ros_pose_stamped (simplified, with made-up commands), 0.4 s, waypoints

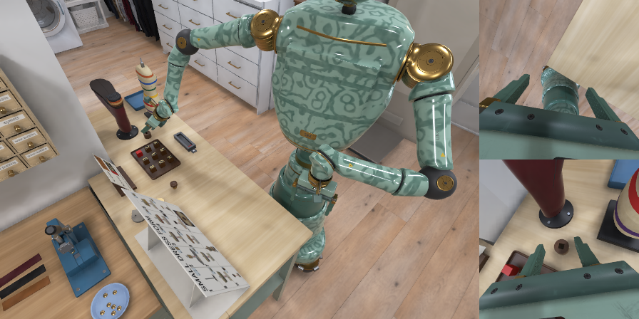R 246 -752 871, 19 -68 -71, -96 -27 0, 58. L 328 101 960, 6 0 -100, 2 -100 0, 110. Base. Camera 874 151 1722, -58 -35 -74, -51 86 0
right_pose: {position: {x: 0.2461, y: -0.7523, z: 0.8711}, orientation: {x: 0.737, y: -0.558, z: 0.304, w: 0.228}}
right_gripper: {position: 0.0580}
left_pose: {position: {x: 0.3275, y: 0.1013, z: 0.9605}, orientation: {x: -0.999, y: -0.012, z: -0.031, w: 0.002}}
left_gripper: {position: 0.1100}
base: {forward: 0.0000, left: 0.0000, turn_left: 0.000}

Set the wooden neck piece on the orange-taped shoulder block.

right_pose: {position: {x: 0.2504, y: -0.7669, z: 0.8192}, orientation: {x: 0.737, y: -0.558, z: 0.304, w: 0.228}}
left_pose: {position: {x: 0.3275, y: 0.1014, z: 0.9604}, orientation: {x: -0.999, y: -0.012, z: -0.031, w: 0.002}}
